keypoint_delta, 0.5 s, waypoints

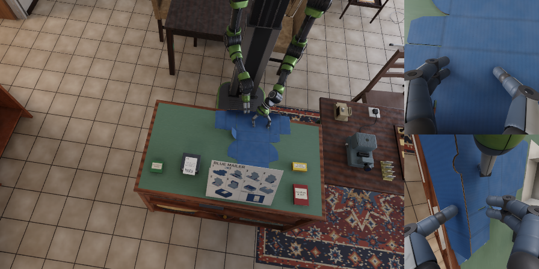R 402 1730 997, 12 78 -62, -8 -62 -78, 44, tips 0 -30 129, 12 30 131, -12 30 131. L 512 1774 914, 2 81 -59, -100 7 6, 77, tips 0 48 145, 12 -46 147, -12 -46 147. Base. Camera 1797, 5 90 43, 100 -5 0

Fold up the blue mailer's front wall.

R493507479499494491499498500t500504499i500500500m500500500 L503515501501502505491502501t500501501i500500500m500503502 B501500500
